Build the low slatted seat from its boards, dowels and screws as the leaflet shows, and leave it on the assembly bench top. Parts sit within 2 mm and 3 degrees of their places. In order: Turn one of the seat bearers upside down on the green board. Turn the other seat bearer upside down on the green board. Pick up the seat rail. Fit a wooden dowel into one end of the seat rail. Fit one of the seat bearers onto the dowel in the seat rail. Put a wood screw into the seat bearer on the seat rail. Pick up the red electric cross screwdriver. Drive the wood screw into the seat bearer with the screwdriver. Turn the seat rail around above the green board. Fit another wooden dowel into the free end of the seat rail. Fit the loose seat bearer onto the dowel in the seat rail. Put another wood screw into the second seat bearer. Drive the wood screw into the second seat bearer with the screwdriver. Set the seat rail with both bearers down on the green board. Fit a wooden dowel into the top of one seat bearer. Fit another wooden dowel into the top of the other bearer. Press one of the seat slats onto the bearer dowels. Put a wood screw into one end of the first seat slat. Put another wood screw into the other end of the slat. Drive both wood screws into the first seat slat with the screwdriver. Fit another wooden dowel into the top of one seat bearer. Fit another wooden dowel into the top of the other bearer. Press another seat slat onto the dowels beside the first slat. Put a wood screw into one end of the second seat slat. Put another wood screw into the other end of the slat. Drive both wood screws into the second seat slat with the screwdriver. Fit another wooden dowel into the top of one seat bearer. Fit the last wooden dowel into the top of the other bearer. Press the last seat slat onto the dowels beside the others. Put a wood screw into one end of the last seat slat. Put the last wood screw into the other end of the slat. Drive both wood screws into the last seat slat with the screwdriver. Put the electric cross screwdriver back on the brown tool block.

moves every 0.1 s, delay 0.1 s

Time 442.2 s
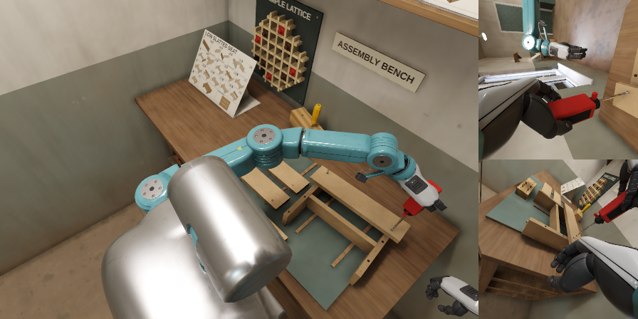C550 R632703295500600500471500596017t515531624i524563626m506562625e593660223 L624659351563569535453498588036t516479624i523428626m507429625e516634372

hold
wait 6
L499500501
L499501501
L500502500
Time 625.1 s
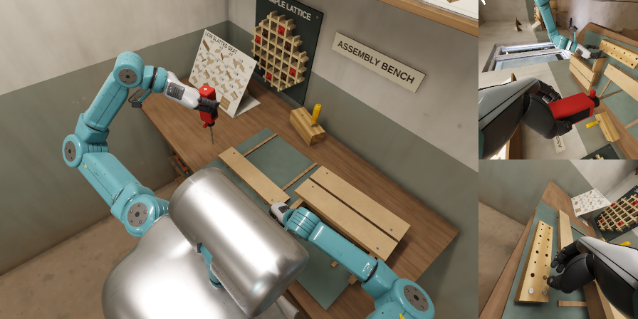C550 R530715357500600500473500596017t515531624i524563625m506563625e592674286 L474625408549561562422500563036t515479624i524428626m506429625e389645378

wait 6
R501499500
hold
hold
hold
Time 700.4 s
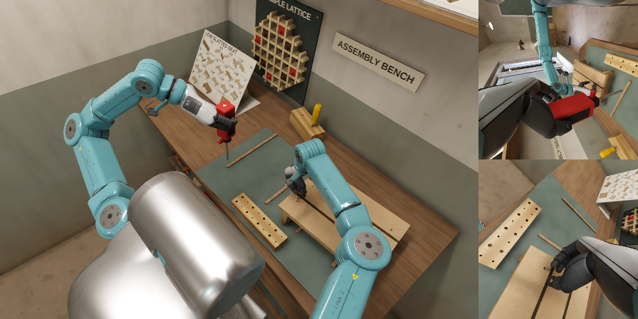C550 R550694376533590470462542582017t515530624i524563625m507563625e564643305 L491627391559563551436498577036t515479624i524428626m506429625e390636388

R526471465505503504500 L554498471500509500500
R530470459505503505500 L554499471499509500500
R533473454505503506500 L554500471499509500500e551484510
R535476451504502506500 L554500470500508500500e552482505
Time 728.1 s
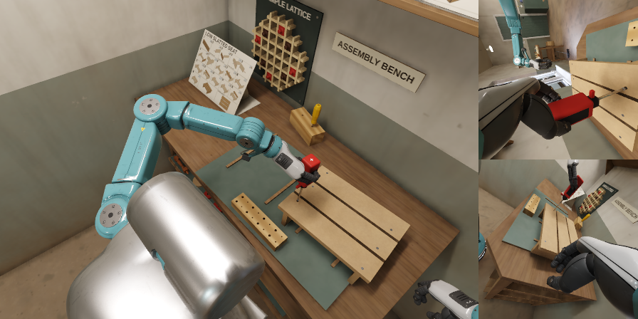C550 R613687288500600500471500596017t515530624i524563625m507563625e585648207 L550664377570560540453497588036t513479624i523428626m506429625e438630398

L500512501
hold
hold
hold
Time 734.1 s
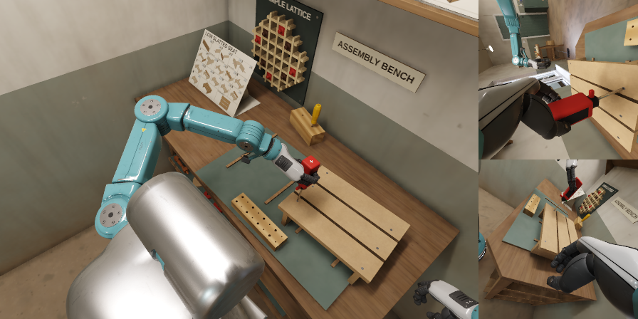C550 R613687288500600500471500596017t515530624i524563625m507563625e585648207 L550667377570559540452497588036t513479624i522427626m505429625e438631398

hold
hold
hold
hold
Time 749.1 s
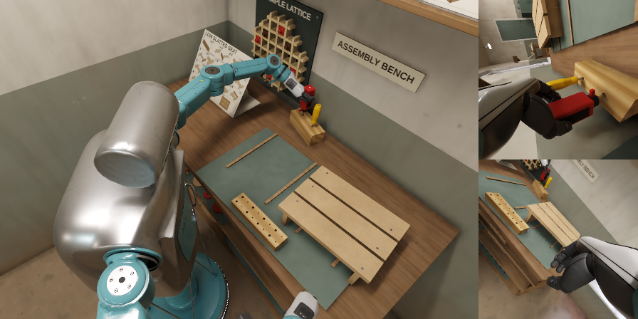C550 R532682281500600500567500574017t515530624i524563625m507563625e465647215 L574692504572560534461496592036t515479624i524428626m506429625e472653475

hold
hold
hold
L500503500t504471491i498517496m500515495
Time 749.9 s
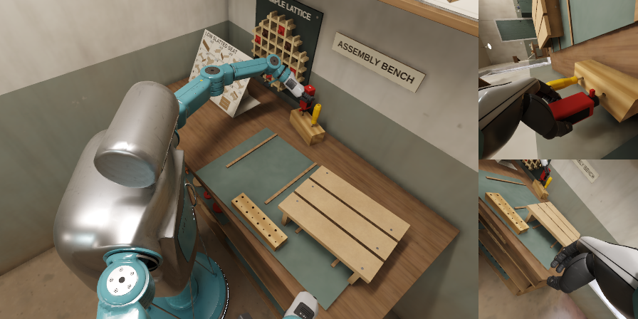C550 R532682281500600500567500574017t515530624i524563625m507563625e465647215 L574692504573560534461496592038t515481624i523427626m506429625e472653475

Lt500501500i500498500m500498500
Lt500504500i500495500m500495500
Lt500510500i500489500m500490500
Lt500513500i500486499m500486500
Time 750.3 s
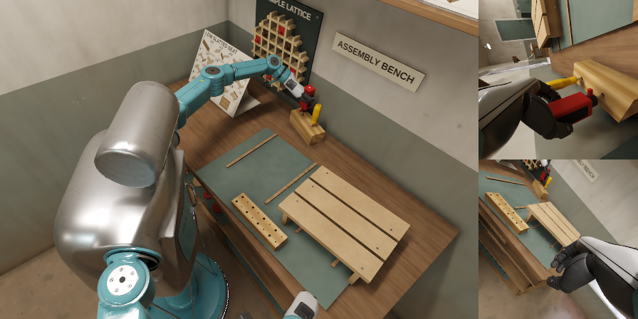C550 R532682282500600500567500574017t515530624i524563625m507563625e465647215 L574693504572560534461496592044t515483624i523423626m506425625e472653475

Li500491499m500489500
Lt500505500
hold
hold
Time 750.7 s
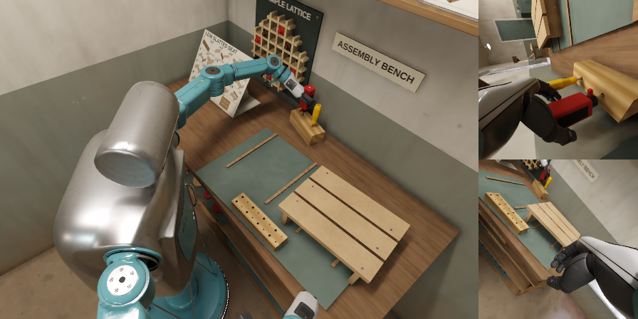C550 R532682282500600500567500574017t515530624i524563625m507563625e465647215 L574693504572560534461496592070t515496624i523411625m506411625e472653475

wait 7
L499499500
L494494497
L486487494
L477479490
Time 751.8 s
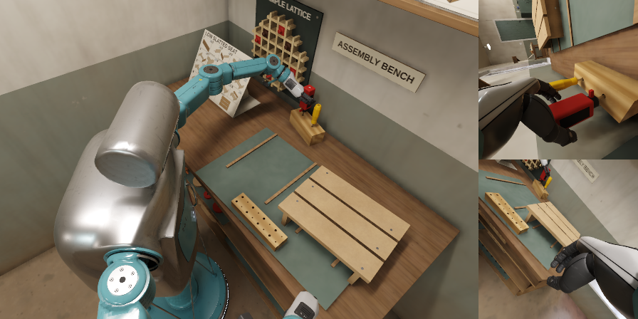C550 R532682282500600500567500574017t515530624i524563625m507563625e465647215 L572691503572560534461495592070t515496624i523411625m506411625e470653476

L471473487
L470469486
L472468487
L477470488
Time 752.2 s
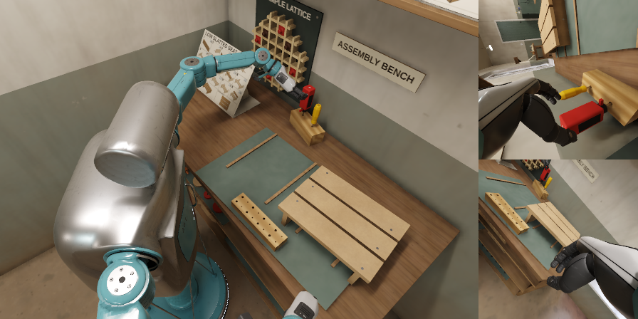C550 R532682282500600500567500574017t515530624i524563625m507563625e465647215 L561679498572560534460495592070t515496624i523411625m506411625e454648482

L481475491
L489485495
L496495498
hold
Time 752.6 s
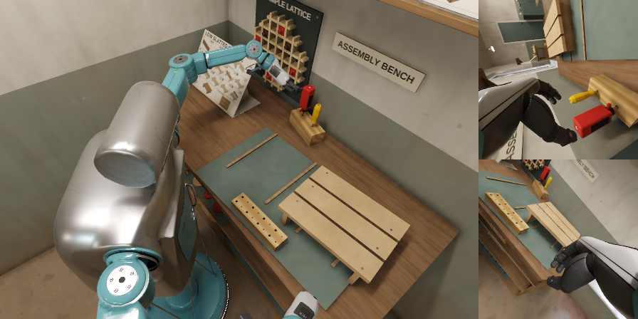C550 R532682282500600500567500574017t515530624i524563625m507563625e465647215 L554671495572560534461495592070t515496624i523411625m506411625e444646483

L500500500
hold
hold
hold
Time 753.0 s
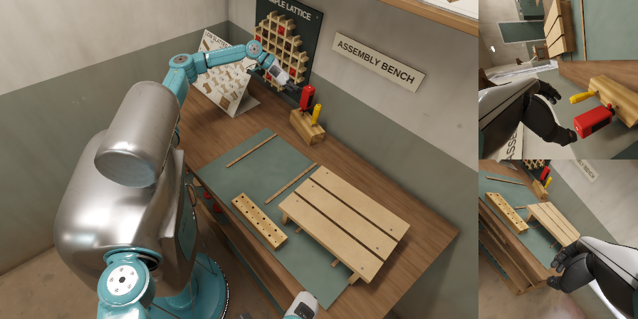C550 R532682282500600500567500574017t515530624i524563625m507563625e465647215 L554671495572560534461495592070t515496624i523411625m506411625e444646483

hold
hold
hold
hold
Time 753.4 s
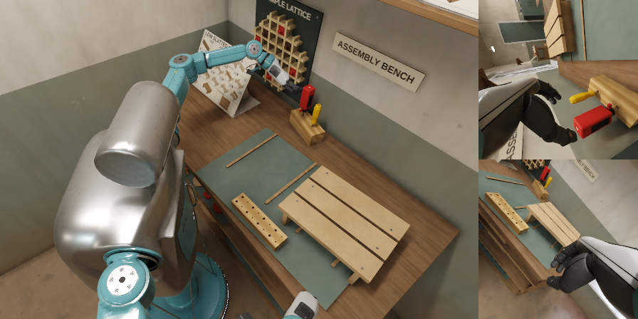C550 R532682282500600500567500574017t515530624i524563625m507563625e465647215 L554671495572560534461496592070t515496624i523411625m506411625e444646483

done
